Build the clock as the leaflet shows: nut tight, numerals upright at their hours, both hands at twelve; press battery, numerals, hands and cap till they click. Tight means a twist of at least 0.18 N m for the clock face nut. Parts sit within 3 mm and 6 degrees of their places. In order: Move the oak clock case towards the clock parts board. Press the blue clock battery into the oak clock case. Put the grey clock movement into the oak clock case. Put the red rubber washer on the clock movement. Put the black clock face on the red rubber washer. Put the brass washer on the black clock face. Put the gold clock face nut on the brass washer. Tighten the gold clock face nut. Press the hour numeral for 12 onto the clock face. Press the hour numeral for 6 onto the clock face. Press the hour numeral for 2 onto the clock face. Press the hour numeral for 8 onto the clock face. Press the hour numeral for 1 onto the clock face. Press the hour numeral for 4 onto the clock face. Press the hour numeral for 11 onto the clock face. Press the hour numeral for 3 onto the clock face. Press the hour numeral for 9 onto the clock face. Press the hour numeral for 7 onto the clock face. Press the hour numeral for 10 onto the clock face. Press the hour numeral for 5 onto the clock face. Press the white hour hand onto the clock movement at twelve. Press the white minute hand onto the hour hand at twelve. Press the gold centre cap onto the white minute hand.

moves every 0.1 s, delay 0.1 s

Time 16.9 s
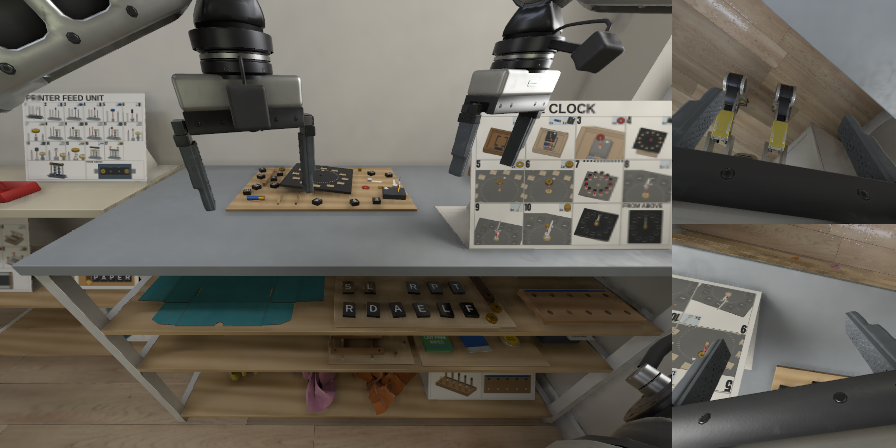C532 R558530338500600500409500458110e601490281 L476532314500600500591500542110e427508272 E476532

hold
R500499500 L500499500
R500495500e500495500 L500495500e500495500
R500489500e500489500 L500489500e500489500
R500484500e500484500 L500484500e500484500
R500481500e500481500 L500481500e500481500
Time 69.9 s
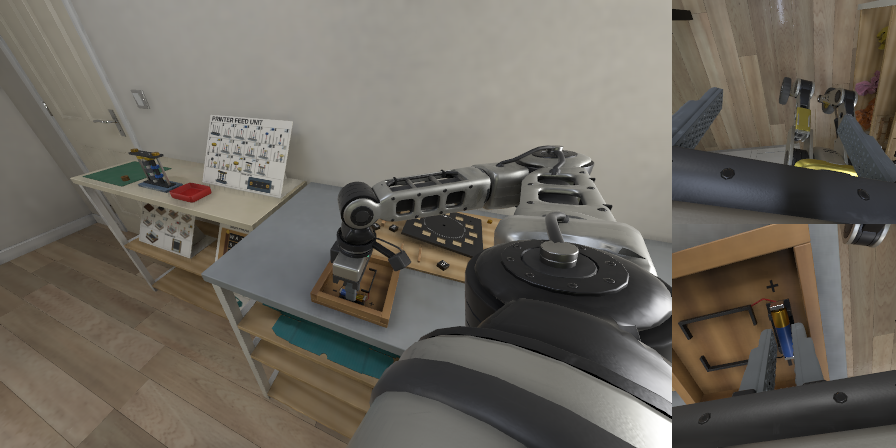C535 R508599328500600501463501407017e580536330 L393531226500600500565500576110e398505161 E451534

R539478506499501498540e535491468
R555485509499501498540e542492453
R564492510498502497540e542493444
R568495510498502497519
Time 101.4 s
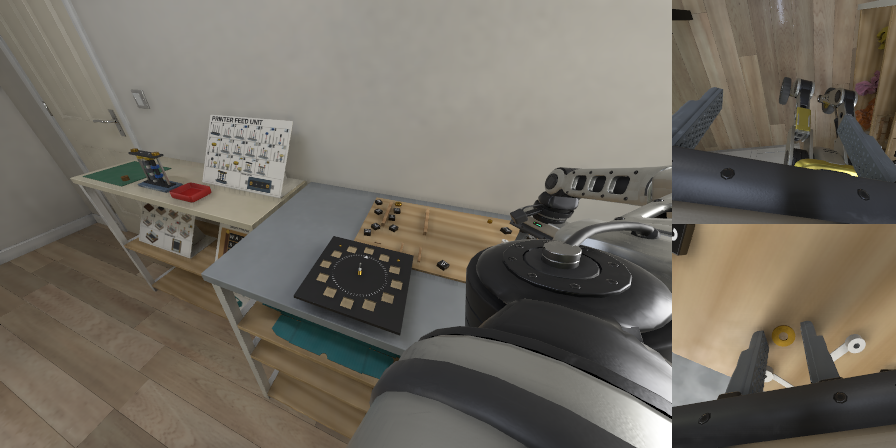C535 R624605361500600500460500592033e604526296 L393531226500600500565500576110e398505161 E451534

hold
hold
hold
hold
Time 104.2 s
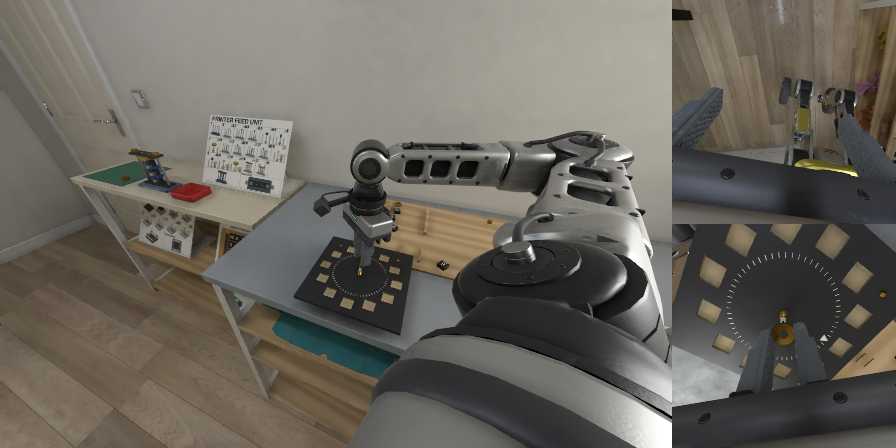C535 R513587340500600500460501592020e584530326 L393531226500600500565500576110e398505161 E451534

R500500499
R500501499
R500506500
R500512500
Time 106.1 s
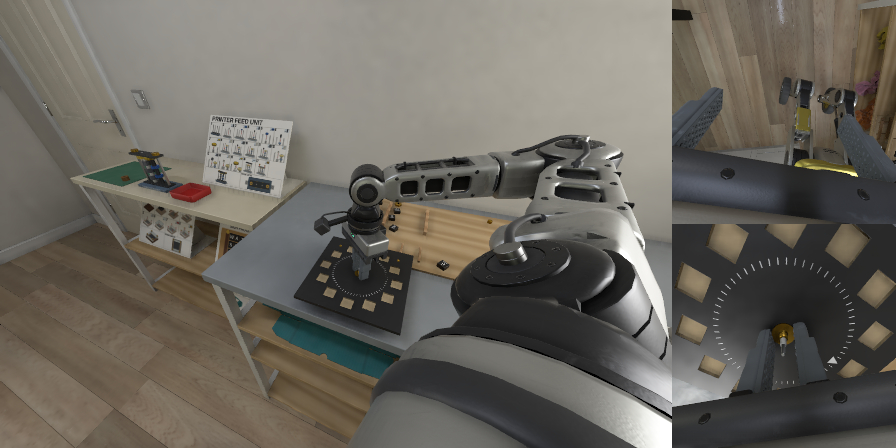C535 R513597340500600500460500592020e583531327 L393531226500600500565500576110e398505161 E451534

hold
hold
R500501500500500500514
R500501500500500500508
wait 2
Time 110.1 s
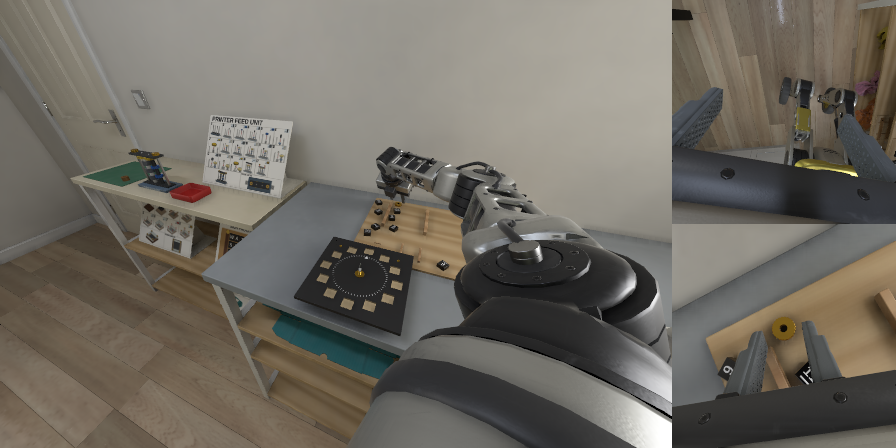C535 R556598431535581547581500441035e563546338 L393531226500600500565500576110e398505161 E451534

R504511507
R505513508
R504511507
R502506504
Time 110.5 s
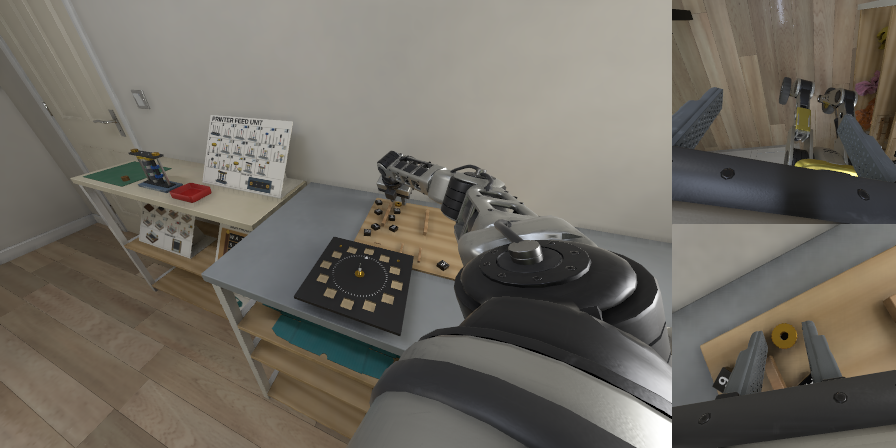C535 R558602434535581547581500441035e559548339 L393531226500600500565500576110e398505161 E451534

hold
hold
R500500500500500500465
hold
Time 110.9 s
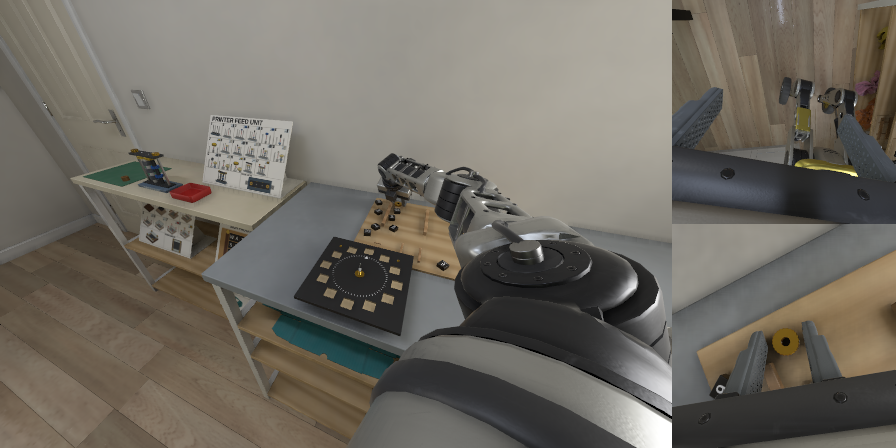C535 R558603435535581548581500441035e558549340 L393531226500600500565500576110e398505161 E451534

hold
hold
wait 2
R500491500
R499482498500501501500
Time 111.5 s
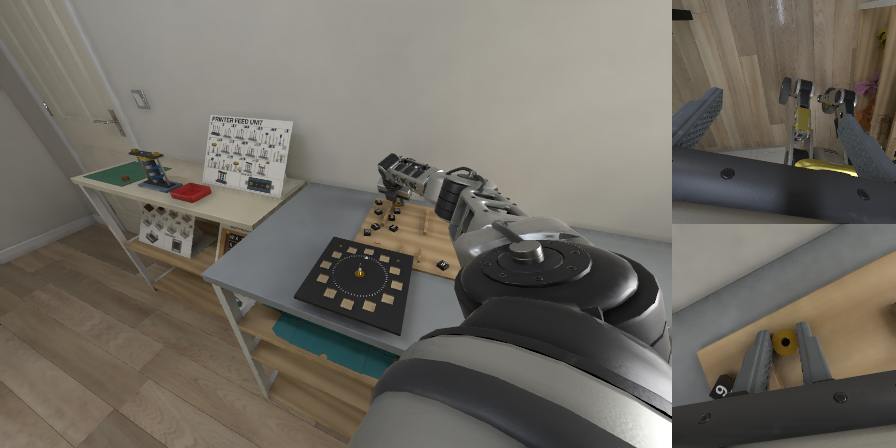C535 R558603435535581547581500441025e558549340 L393531226500600500565500576110e398505161 E451534

R495476488499507504500
R489476475498515509500
R481481459496525513500
R475488446494534516500
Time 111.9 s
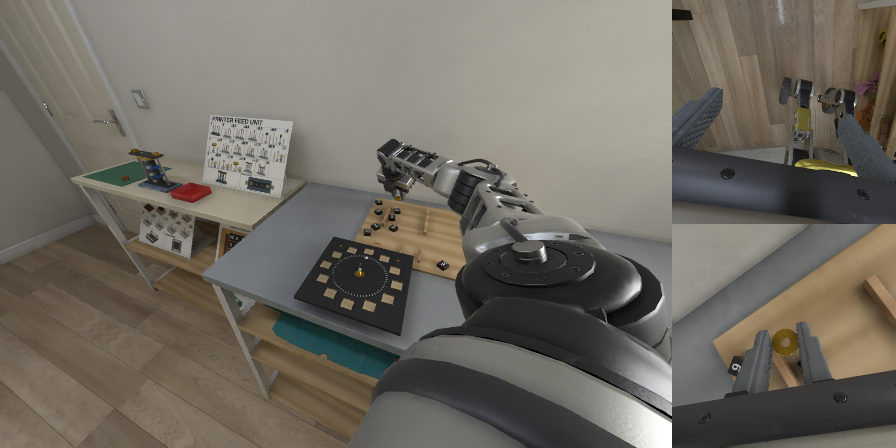C535 R555593427534585541570506429025e563545339 L393531226500600500565500576110e398505161 E451534

R472492440493539515500
R472494438492541513500
R471494437491542510500
R471493437491543507500
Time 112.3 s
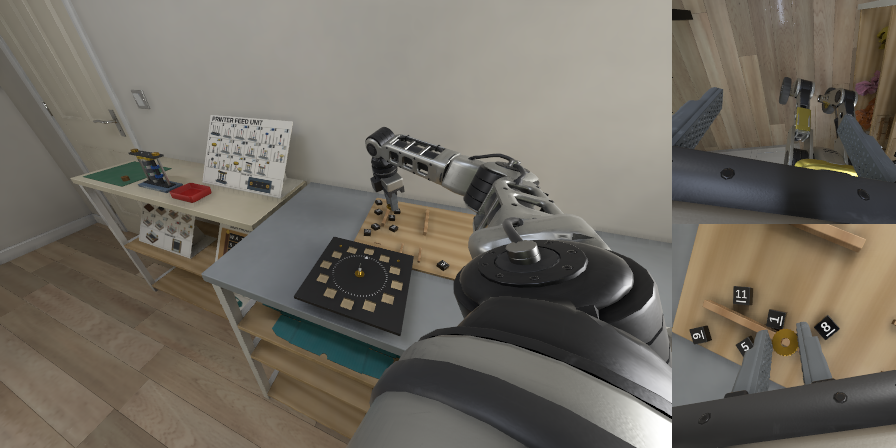C535 R543589401530594513517508402025e568543336 L393531226500600500565500576110e398505161 E451534

R471493438490543504500
R471493438490542501500e501497500
R472493441490540498500e501492501
R474492444489538495500e501490501
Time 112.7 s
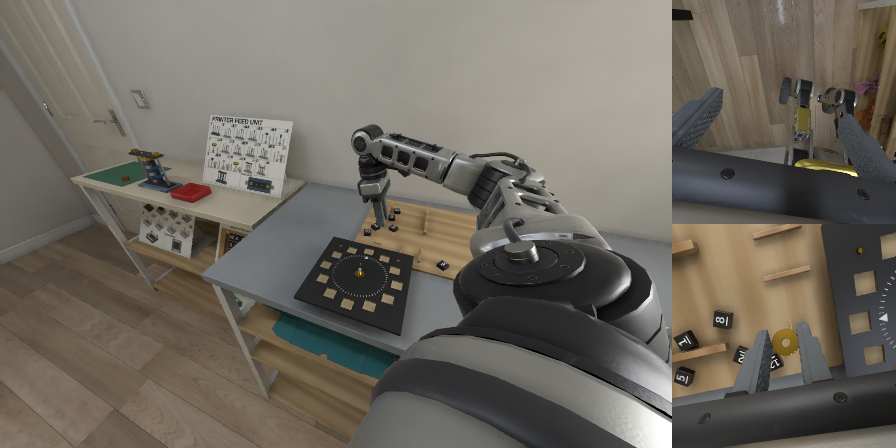C535 R530586374525595483456496410025e570542336 L393531226500600500565500576110e398505161 E451534

R474492444489537493500e499491502
R473493443488538490500e499494502
R475495448489534489500
R479497457490527489500
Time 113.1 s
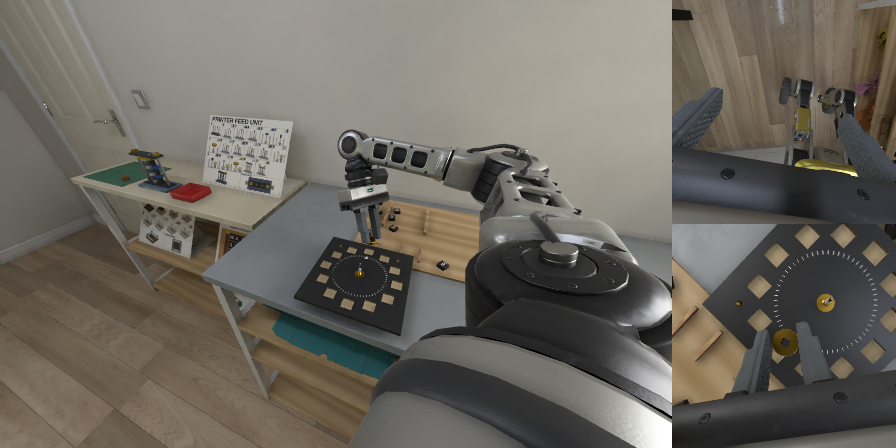C535 R519583350519588456415493448025e570538336 L393531226500600500565500576110e398505161 E451534

R485502469492519491500
R490507481495513495500
R494506490498507497500
R498503496
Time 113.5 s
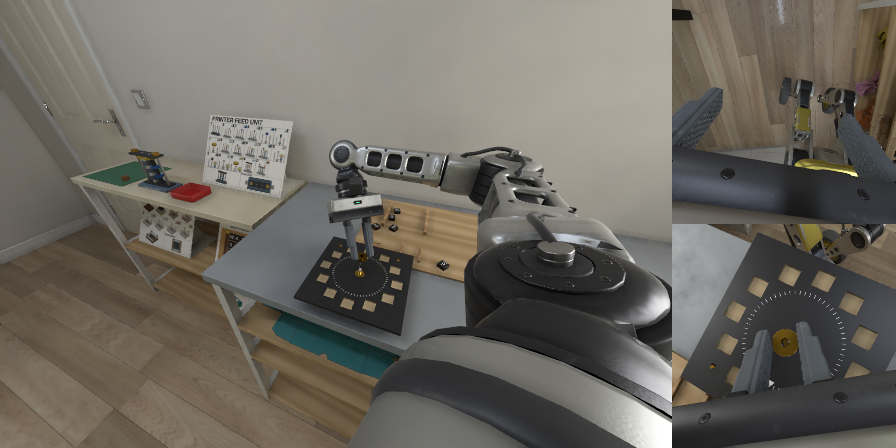C535 R514584338516581444404500472025e569539336 L393531226500600500565500576110e398505161 E451534

hold
hold
R500506500
R500512499
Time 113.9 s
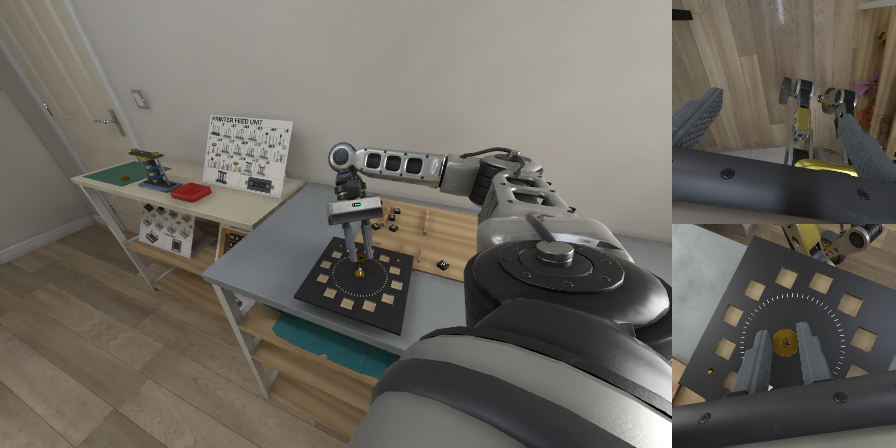C535 R513585338516581444404500473025e569539336 L393531226500600500565500576110e398505161 E451534

R500516499
R500516500500500501500
R500512500
R500507500
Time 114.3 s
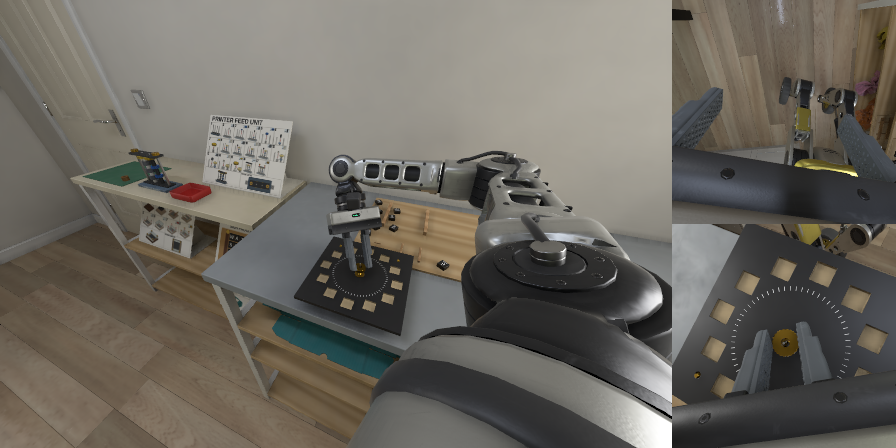C535 R513592338516581443404500473025e569540336 L393531226500600500565500576110e398505161 E451534

R500504500
hold
hold
hold
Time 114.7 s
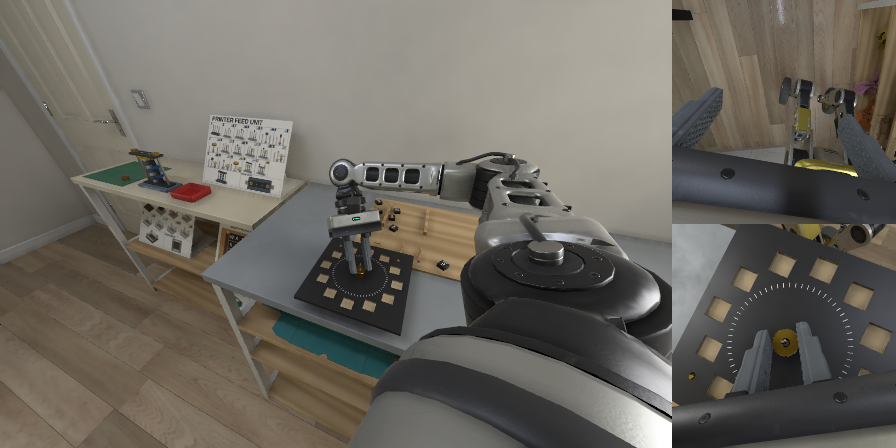C535 R513593338516581444404500473025e569541336 L393531226500600500565500576110e398505161 E451534

R500500500
R500501500
hold
hold
hold
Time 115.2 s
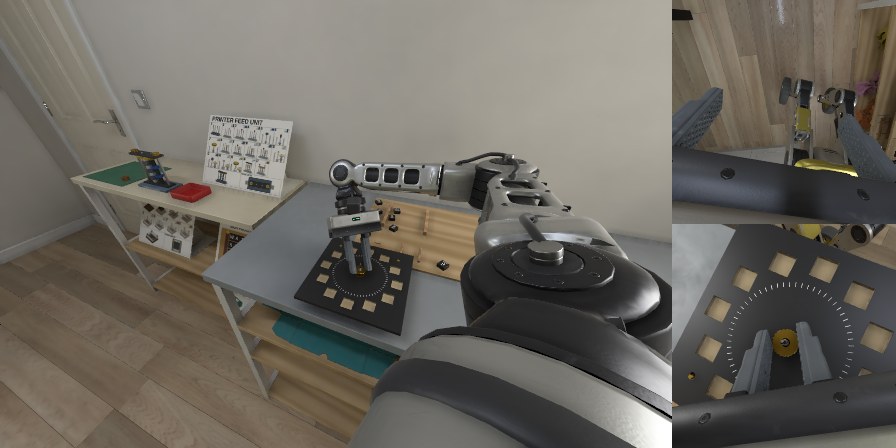C535 R513593338516581444404500473025e569541336 L393531226500600500565500576110e398505161 E451534

R500501500500500500515
R500501500500500500508
hold
hold
R500499500500493505500
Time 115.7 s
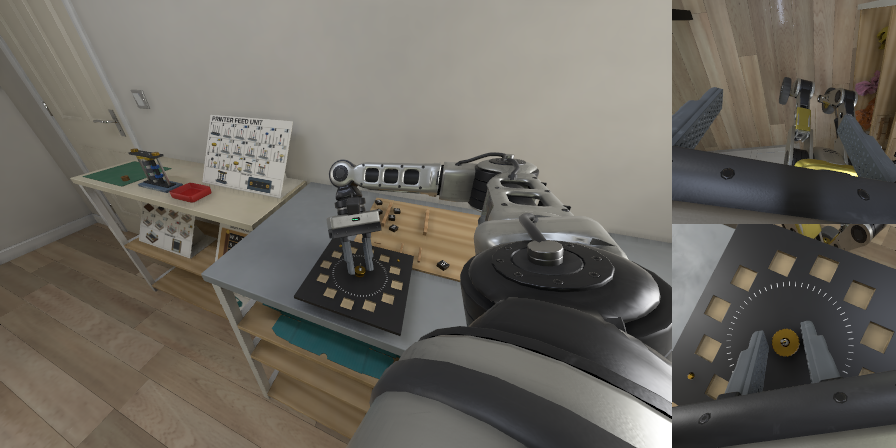C535 R513594338516581444404500473033e568541336 L393531226500600500565500576110e398505161 E451534

R500497500500482513500
R500497500500476517500
R500498500501476516500
R500500501501476516500
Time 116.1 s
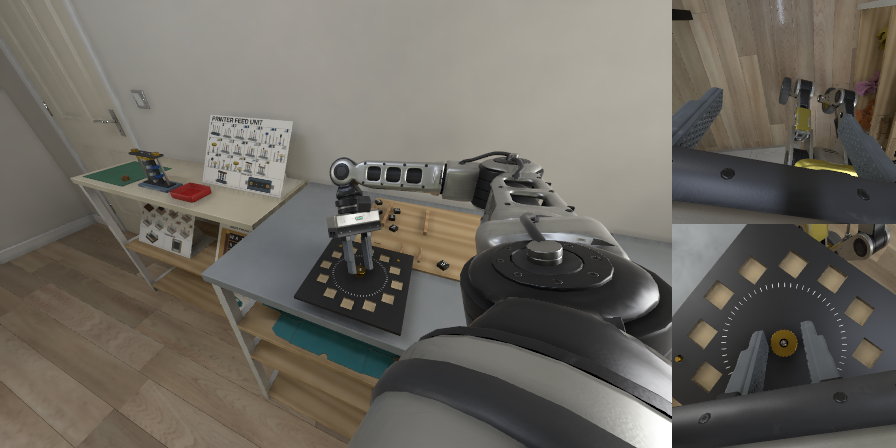C535 R513593338515583446411488456033e570540336 L393531226500600500565500576110e398505161 E451534

R500500501500472518500
R500500501501466520500
R499501500502461522500
R499501500502457523500
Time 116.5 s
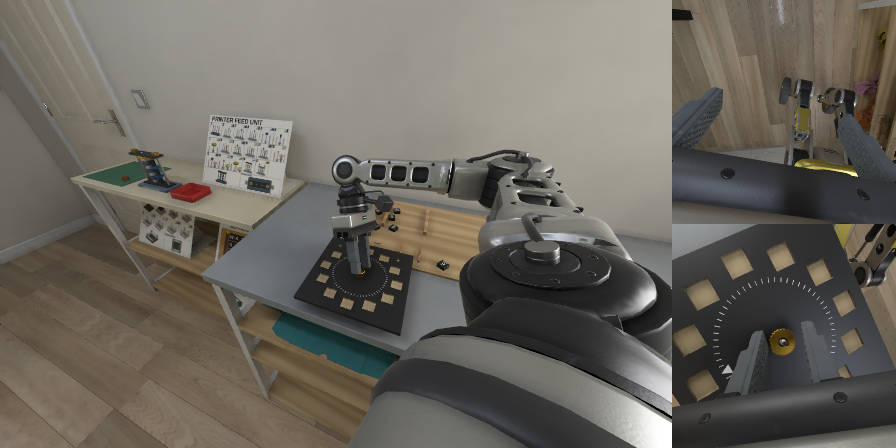C535 R513593338514587453442469425033e572539335 L393531226500600500565500576110e398505161 E451534

R498501500502454523500
R498501500502453521500
R499501500503452519500
R500501500503452518500
